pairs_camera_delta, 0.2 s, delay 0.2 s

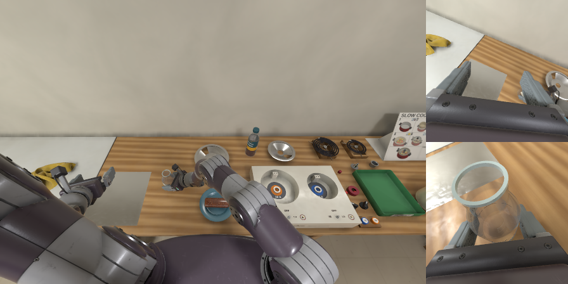R -242 217 939, -77 20 61, 31 -71 63, 72. L -410 117 602, -26 -29 92, 95 -22 20, 94. Base. Head 0 49. Camera 889, 0 -66 -75

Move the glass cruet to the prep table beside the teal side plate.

R: position x=+0 y=+6 z=+7 rotation rx=+0.0 ry=+0.0 rz=+0.1 grip=-13 | L: position x=+0 y=+0 z=+0 | base forward=+0 left=+0 turn_left=+0.0
